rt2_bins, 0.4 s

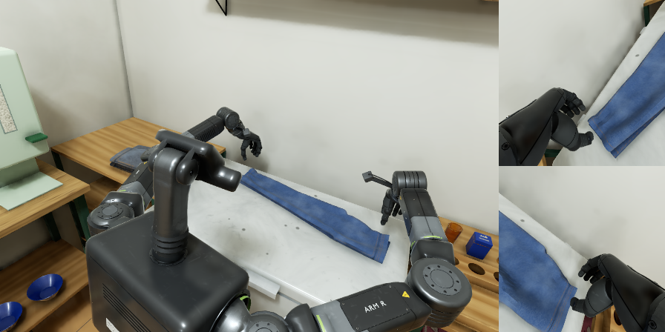R 688 -279 977, 0 0 -100, 99 14 0, 44, tips 15 18 124, 21 76 125, 4 76 125, -13 77 122, -27 79 110. L 717 292 971, 5 -1 -100, -95 30 -5, 44, tips 15 -17 125, 21 -76 125, 4 -76 125, -12 -77 122, -28 -79 110. Base. Camera -181 -325 1577, 70 49 -52, 60 -80 7

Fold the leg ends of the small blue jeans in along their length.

0 128 128 129 128 128 128 139 128 128 128 128 128 128 128 128 128 128 128 128 128 128 128 128 128 129 128 128 128 138 128 128 128 128 128 128 128 128 128 128 128 128 128 128 128 128 128 128
